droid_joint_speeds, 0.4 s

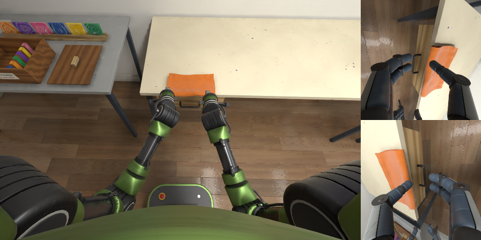R joints -18 -10 116 -29 -40 -150, 547 -128 885, 51 -1 -86, -86 2 -51, 34, tips 0 -26 145, 12 25 147, -12 26 147. L joints -28 -3 110 -41 -48 -138, 562 60 890, 50 2 -86, 86 4 50, 34, tips 0 26 145, 12 -25 146, -12 -25 147. Torso joints 617. Base. Head 0 63. Camera 88 0 1603, 46 0 -89, 0 -100 0

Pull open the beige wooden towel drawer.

[-0.01, -0.02, 0.03, -0.01, 0.00, 0.01, 0.72, 0.000, 0.000, 0.000, 0.000, 0.000, 0.000, 0.000, 0.000, 0.000, -0.01, -0.02, 0.03, -0.01, -0.01, 0.01, 0.73, 0.000, 0.000, 0.000, 0.000, 0.000, 0.000, 0.000, 0.000, 0.000, 0.000, 0.000, 0.000, -0.002, 0.00, 0.00]
